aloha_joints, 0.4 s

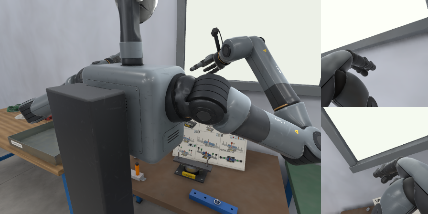R joints 32 51 4 132 -104 74 -96, 428 -39 568, 3 88 -48, 100 -5 -3, 96, tips 17 -13 122, 29 106 124, 6 107 125, -18 107 121. L joints -42 53 43 135 -20 -4 29, 456 460 587, 86 51 -6, -46 72 -53, 96, tips 17 13 122, 29 -106 123, 6 -107 125, -13 -40 67. Torso joints 826. Base. Camera -317 -371 648, 76 57 -31, 59 -81 -1
[-0.733, 0.922, 0.749, 2.353, -0.357, -0.078, 0.506, 1.00, 0.017, 0.013, 0.122, 0.029, -0.106, 0.123, 0.006, -0.107, 0.125, -0.013, -0.040, 0.067, 0.563, 0.888, 0.075, 2.311, -1.815, 1.290, -1.682, 1.00, 0.017, -0.013, 0.122, 0.029, 0.106, 0.124, 0.006, 0.107, 0.125, -0.018, 0.107, 0.121, 0.826, 0.000, 0.000, 0.000]

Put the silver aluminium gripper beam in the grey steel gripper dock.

[-0.594, 1.014, 0.501, 2.305, -0.044, -0.597, 1.024, 1.00, 0.017, 0.013, 0.122, 0.029, -0.106, 0.124, 0.006, -0.107, 0.125, -0.013, -0.039, 0.068, 0.558, 0.888, 0.075, 2.312, -1.815, 1.288, -1.684, 1.00, 0.017, -0.013, 0.122, 0.029, 0.106, 0.124, 0.006, 0.107, 0.125, -0.018, 0.107, 0.121, 0.827, 0.000, 0.000, 0.000]
